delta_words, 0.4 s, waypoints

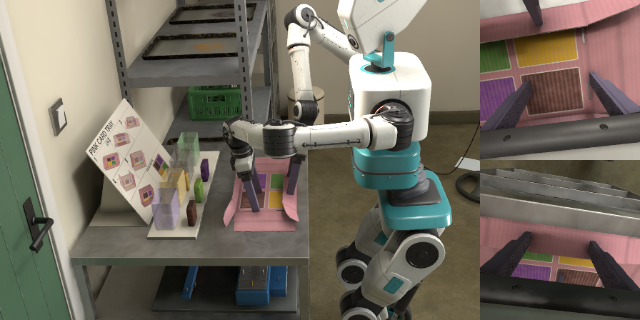R 99 971 1683, -21 98 2, -9 0 -100, 103. L -16 987 1618, 19 98 -2, -8 0 -100, 104. Base. Camera 1003, -3 46 89, 100 7 0

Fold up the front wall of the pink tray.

R left 6 down 10 tipaway 0 L right 2 down 9 tipright 1 open 1 B500500500
